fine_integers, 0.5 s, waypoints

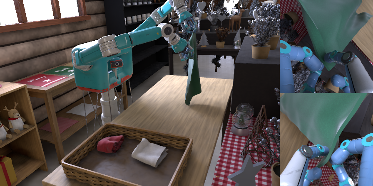R 634 -64 1157, 46 53 -71, 89 -27 37, 1, tips 0 -3 120, 19 0 91, 0 11 121, -19 0 91. L 596 115 1262, 50 -8 -86, -87 -3 -50, 2, tips 0 5 119, 19 0 91, 0 -11 124, -19 0 91. Base. Camera 987 -1302 1445, -45 82 -36, 89 46 -7
63382,-6426,115662,-21262,-18264,-11380,79,0,-316,12006,1906,0,9095,0,1103,12091,-1908,0,9088,59641,11541,126221,-19671,19474,-6068,168,0,456,11941,1929,0,9111,0,-1052,12363,-1948,0,9110,0,0,0

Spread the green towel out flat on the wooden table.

68446,-8805,120114,-23020,-21639,-12438,0,0,969,11039,1915,0,9088,0,-258,11350,-1915,0,9088,66608,11934,125037,-18346,18147,-9087,0,0,-78,11609,1919,0,9150,0,-156,11916,-1956,0,9103,1,0,0
